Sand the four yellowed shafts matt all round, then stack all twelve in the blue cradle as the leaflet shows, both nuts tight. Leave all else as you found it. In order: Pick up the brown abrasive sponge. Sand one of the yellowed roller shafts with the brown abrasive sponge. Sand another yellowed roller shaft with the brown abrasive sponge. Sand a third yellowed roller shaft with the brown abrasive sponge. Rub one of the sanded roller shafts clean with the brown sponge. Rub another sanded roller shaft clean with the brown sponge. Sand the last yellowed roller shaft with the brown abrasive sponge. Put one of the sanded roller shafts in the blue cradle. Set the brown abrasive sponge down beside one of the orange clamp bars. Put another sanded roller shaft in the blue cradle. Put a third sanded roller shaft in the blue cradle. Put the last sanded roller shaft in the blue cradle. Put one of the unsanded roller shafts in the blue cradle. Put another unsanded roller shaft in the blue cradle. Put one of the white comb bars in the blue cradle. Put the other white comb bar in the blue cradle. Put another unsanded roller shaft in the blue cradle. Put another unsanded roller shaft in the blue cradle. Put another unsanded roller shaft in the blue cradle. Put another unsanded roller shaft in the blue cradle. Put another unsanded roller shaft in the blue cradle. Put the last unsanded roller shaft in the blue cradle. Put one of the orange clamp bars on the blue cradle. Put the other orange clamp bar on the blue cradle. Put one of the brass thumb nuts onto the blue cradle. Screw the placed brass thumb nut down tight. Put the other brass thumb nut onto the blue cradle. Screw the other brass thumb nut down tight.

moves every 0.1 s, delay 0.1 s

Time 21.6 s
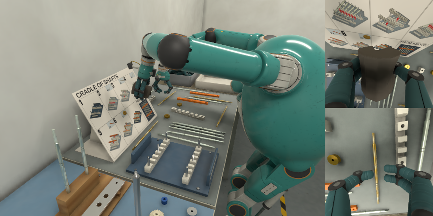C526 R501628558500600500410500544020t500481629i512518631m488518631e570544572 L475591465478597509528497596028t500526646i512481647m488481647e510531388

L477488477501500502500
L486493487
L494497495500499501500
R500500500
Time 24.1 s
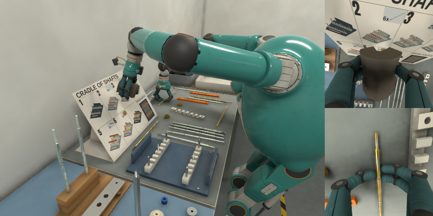C526 R502642555500600500410500545009t500486629i512512630m488512630e568551570 L464586454474596511528497596028t500526646i512481647m488481647e512530381

Rt500500501i500496501m500495501
Rt500499500i500499500m500499500
Rt500506496i500495497m500494497
Rt500514491i500490493m500490493
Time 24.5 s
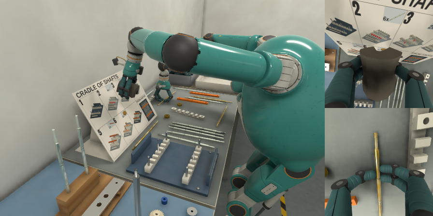C526 R502642555500600500410500545006t500486629i512509630m488509631e568551570 L464586454474596511528497596028t500526646i512481647m488481647e512530381

Rt500519487i500486491m500485490
Rt500517489m500486491
Ri500485492m500485491
Rt500516489
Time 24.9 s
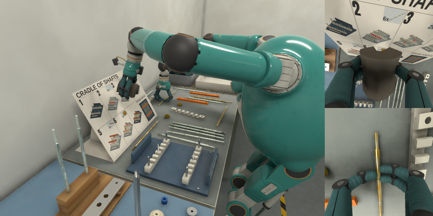C526 R502642555500600500410500545003t500489628i512509629m488509630e568551570 L464586454474596511528497596028t500526646i512481647m488481647e512530381

hold
R501501500
R501499500
R501494500
R501484500
R500474499 L501500501500499499500
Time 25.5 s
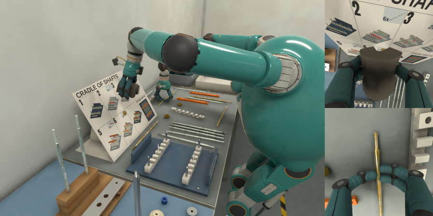C526 R503641555500600500410500544003t500489628i512508630m488508630e569550571 L464586454474596510528497596028t500526646i512481647m488481647e512530381

R503466500500496501500 L505501504500494497500
R508463501501490502500e513473511 L511504509500487493500
R518463502502478503500e523470518 L520506517500476488500
R529466503503467505500e533471524 L528509525499466483500
